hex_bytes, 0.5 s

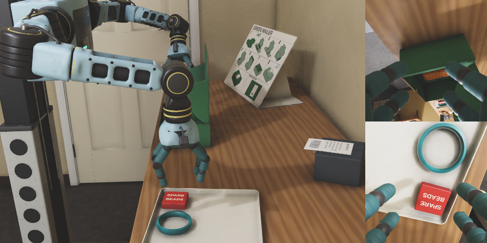R -25 436 848, 0 100 1, -99 0 -15, 64, tips 19 -40 131, 19 40 131, -19 40 131, -19 -40 131. L -30 393 1538, 0 82 -58, 96 -15 -22, 40, tips 19 28 131, 19 -28 131, -19 -28 131, -19 28 131. Base. Camera 534, -2 34 94, 100 5 0

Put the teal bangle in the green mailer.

9D57C39BA7F87FB93F6C3800800800800800800800800800800800800800800800800800800A4C800800800800800800800800800800800800800800800
